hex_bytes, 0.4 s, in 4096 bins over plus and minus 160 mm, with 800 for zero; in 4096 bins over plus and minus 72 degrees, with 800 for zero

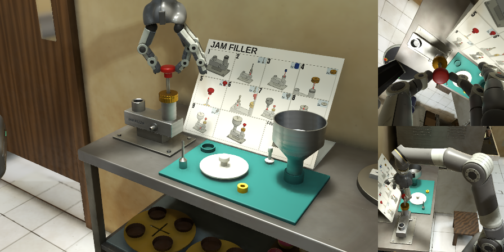R -59 319 1102, 3 100 0, 100 -4 -5, 35, tips 0 -31 175, 30 95 176, 0 27 177, -30 95 176. Base. Camera 562, 0 41 91, 100 1 0

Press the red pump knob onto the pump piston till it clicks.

8177FD7FD80081480FDEC800800800800800800800800800800800800800800800
